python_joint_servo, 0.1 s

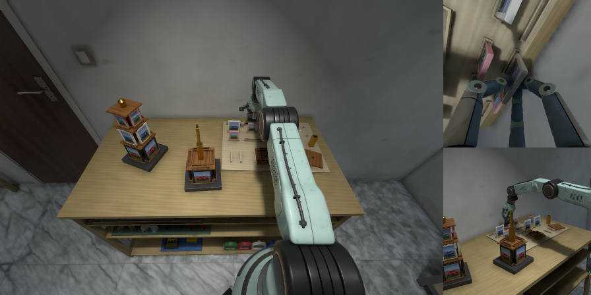R joints 35 73 29 3 50 1, 655 -470 113, 32 -23 -92, 74 -54 40, 4, tips 0 -18 147, 6 3 145, -5 3 146. Torso joints 312. Base. Head -34 47. Camera 35 166 764, 56 -38 -73, -56 -83 0
arm.servo_j([0.613, 1.282, 0.503, 0.047, 0.879, 0.010])
arm.gripper.move(0.004)
arm.move_thumb(0.000, -0.018, 0.147)
arm.move_index(0.006, 0.003, 0.145)
arm.move_middle(-0.005, 0.003, 0.146)
torso.move(0.312)
base.move(0.000, 0.000, 0.000)
head.move(-0.593, 0.826)

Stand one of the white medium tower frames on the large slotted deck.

arm.servo_j([0.613, 1.268, 0.507, 0.047, 0.890, 0.010])
arm.gripper.move(0.003)
arm.move_thumb(0.000, -0.002, 0.139)
arm.move_index(-0.011, -0.006, 0.134)
arm.move_middle(0.013, -0.007, 0.133)
